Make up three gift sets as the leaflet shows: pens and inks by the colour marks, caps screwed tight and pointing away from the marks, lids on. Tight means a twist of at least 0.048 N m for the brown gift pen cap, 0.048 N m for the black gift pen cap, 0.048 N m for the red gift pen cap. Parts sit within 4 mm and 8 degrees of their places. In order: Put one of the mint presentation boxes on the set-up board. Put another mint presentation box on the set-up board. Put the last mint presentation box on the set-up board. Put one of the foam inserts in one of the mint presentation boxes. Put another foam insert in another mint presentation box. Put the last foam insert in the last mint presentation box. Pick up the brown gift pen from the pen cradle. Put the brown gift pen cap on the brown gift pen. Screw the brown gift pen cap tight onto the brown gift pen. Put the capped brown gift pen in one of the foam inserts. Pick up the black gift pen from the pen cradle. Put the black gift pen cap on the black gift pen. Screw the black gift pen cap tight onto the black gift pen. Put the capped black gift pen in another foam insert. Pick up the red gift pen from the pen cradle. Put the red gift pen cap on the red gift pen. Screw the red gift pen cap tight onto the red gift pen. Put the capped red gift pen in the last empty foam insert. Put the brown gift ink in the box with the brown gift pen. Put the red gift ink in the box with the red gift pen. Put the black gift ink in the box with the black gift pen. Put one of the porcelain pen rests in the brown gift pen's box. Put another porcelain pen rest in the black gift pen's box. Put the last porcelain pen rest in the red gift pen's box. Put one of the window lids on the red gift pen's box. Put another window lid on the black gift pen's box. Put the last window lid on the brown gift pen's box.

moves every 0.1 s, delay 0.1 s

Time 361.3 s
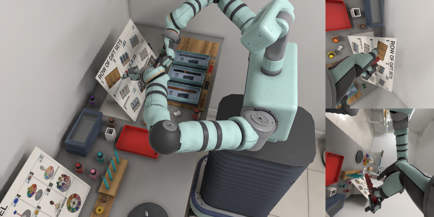C553 R499708458431561461539486409015t513520604i513559605m505536562e567683550 L471704461457487590527404499000t545416565i519461547m504462545e507670353

Rt500477501i503523501m498524537
Rt500475498i504522498m500544537
Rt500481497i504516497m501544523
Ri505508497m501533507
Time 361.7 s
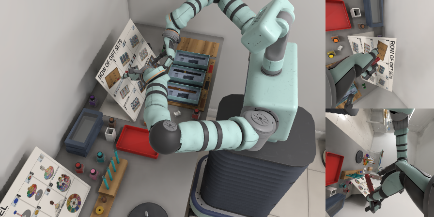C553 R499708458431561461539486409055t513500606i515581607m504555598e566683550 L471704461457487589527404499000t545416565i519461547m504462545e507670353

Rm501517501
hold
hold
R501500499498501504500t500507501i500499500m500496500 L500500500494498499500
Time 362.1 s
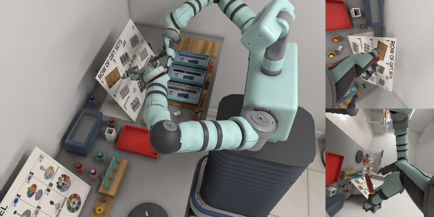C553 R499708458431561461539486409080t512490603i520585606m505589606e567683550 L471704461457487590527404499000t545416565i519461547m504462545e507670353

R500502498496502509500t500513501i500493500m500490500 L500502500487496497500
R500504498494504515500t500515501i500491500m500489500 L500505500479493494500
R500505498491506521500t500512500m500489500 L499507500471490492500
R500506498490507525500t500511500i500493499m500489500 L498508499467488492500
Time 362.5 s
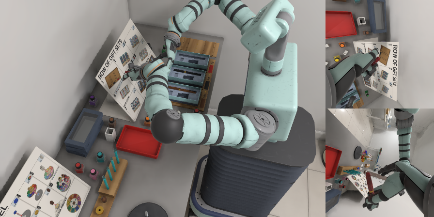C553 R498709457423549460538486408065t512501605i520578606m505581606e568686552 L470706460452505588522404518000t545416565i519461547m504462545e509661359

R499507498489507526500t500505500i500491500m500489500 L499508498465487491500
R498508496489507526500t500506500i500491500m500495500e498533501 L499508496465488491500
R498508495489507525500t500504500i500496500m500495500e496543497 L499507495468489491500
R497507494490507525500i500495500m500494500e496553493 L500504495475491493500
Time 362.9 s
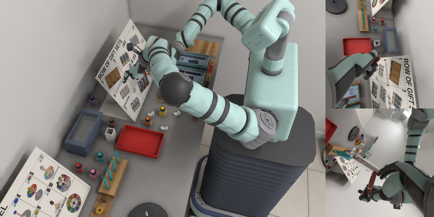C553 R496711457407510465534485407045t512510605i520568606m505569606e570697553 L469712459442551563504424565000t545416565i519461547m504462545e514650381

R497506494490507524500t500503500i500495500 L501502496483494496500
R499505495492506519500t500504500i500494500m500494500 L502501497491496498500
R500503496495504512500t500504500
R500501497498502506500t500502499i500497499m500498499
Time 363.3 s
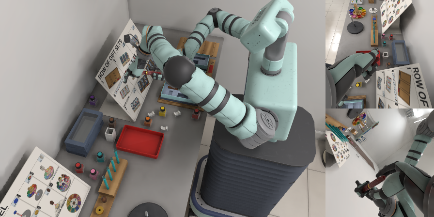C553 R495713456407472476530482406034t512515605i520562606m505562606e569720549 L468714457441570541492445583000t545416565i519461547m504462545e517650394

Rt501508499i500495499m500495499
Rt500501500i501500500m500500499
Ri500502500m500501500
hold
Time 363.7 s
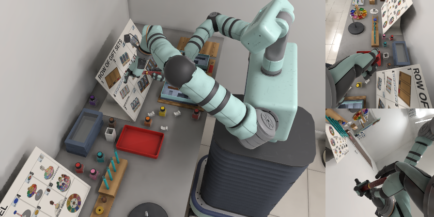C553 R494713456408469477529482406026t513520604i520559605m505559605e569721549 L468714457441570541492445583000t545416565i519461547m504462545e517650395

Ri500501500
R501498497 L501498497
L500498496
R501498497
hold
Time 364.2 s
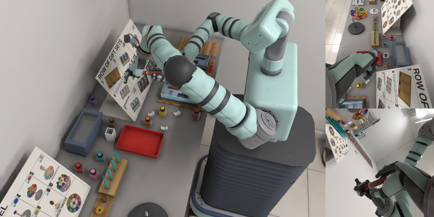C553 R494713455408469477529482406030t513518604i520561605m505561605e568721548 L468714456441570541492445583000t545416565i519461547m504462545e517650394

L501499499
R501498499
Rt500505500i500495500m500496500
hold
Rt500505500i500495500m500495500
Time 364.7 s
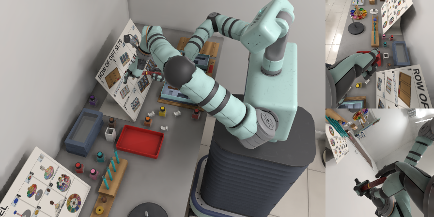C553 R494713455408469477529482406028t513519605i520560605m505560605e568721548 L468714456441570541492445583000t545416565i519461547m504462545e517650394

Rt500505500i500495500m500495500
Rt500504500i500495500m500495500
Rt500504500i500495500m500495500
Rt500504500i500495500m500495500
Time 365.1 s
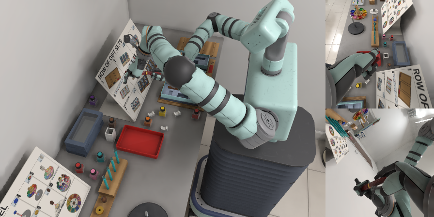C553 R494713455408469477529482406016t513525605i520553605m505554605e568721548 L468714456441570541492445583000t545416565i519461547m504462545e517650394

Rt500504500i500495500m500495500
Rt500501500i500499500m500499500
Rt501506498i499497498m500499499
Rt501512495i498494497m500497497
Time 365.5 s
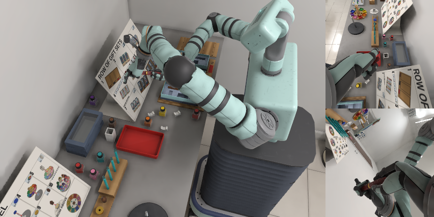C553 R494713455408469477529482406009t513527605i521550606m505549605e568721548 L468714456441570541492445583000t545416565i519461547m504462545e517650394

Rt502516494i498491497m500494497
Ri498491497 Lt501501501i501499498m500498498
Rt501510497i499492497m500496499 Lt504502501i500499503m500499503
Lt507503502i500498509m500498512
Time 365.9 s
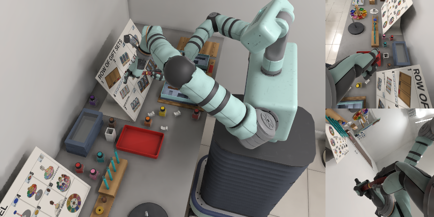C553 R494713455408469477529482406006t513530604i520550606m505548604e568721548 L468714456441570541492445583000t545416565i519461547m504462545e517650394

Lt508503502i500497511m500497515
R500498498 Li500497509m500496513
R499498498 Li500498506m500497508
R497497498 Lm500499502
